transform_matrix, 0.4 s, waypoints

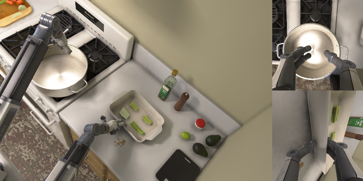R 694 -48 34, 74 -22 -64, 65 -4 76, 4, tips 0 -10 145, 12 9 146, -12 12 147. L 693 425 295, 24 5 -97, -1 -100 -6, 34, tips 0 26 146, 12 -25 147, -12 -25 147. Camera 255 -333 1272, 46 27 -84, 68 -72 14
right matrix: 0.193 0.648 0.737 0.694 0.975 -0.042 -0.218 -0.048 -0.110 0.761 -0.640 0.034; gripper: 0.004; thumb: 0.000 -0.010 0.145; index: 0.012 0.009 0.146; middle: -0.012 0.012 0.147
left matrix: 0.970 -0.010 0.243 0.693 -0.024 -0.998 0.054 0.425 0.242 -0.058 -0.969 0.295; gripper: 0.034; thumb: 0.000 0.026 0.146; index: 0.012 -0.025 0.147; middle: -0.012 -0.025 0.147

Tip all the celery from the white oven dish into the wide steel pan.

right matrix: 0.203 0.579 0.789 0.693 0.974 -0.038 -0.222 -0.048 -0.099 0.814 -0.572 0.061; gripper: 0.000; thumb: 0.000 0.010 0.133; index: 0.012 -0.006 0.139; middle: -0.012 -0.007 0.138
